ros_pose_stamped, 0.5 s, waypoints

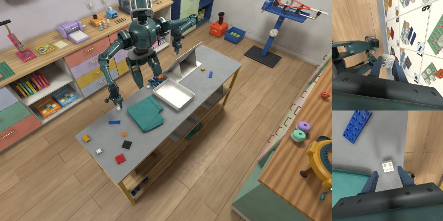R 501 -558 857, 1 0 -100, -91 -41 -1, 54. L 296 216 973, 0 0 -100, 99 -12 0, 30. Base. Camera 1559 -799 2114, -49 35 -80, 57 82 1
right_pose: {position: {x: 0.5012, y: -0.5585, z: 0.8569}, orientation: {x: -0.840, y: 0.542, z: -0.003, w: 0.002}}
right_gripper: {position: 0.0544}
left_pose: {position: {x: 0.2964, y: 0.2160, z: 0.9729}, orientation: {x: -0.747, y: -0.664, z: 0.001, w: 0.000}}
left_gripper: {position: 0.0304}
base: {forward: 0.0000, left: 0.0000, turn_left: 0.000}

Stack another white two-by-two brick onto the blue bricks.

right_pose: {position: {x: 0.5002, y: -0.5596, z: 0.8207}, orientation: {x: -0.843, y: 0.538, z: -0.004, w: 0.001}}
left_pose: {position: {x: 0.2968, y: 0.2161, z: 0.9729}, orientation: {x: -0.747, y: -0.664, z: 0.001, w: 0.000}}
left_gripper: {position: 0.0220}
base: {forward: 0.0000, left: 0.0001, turn_left: 0.000}
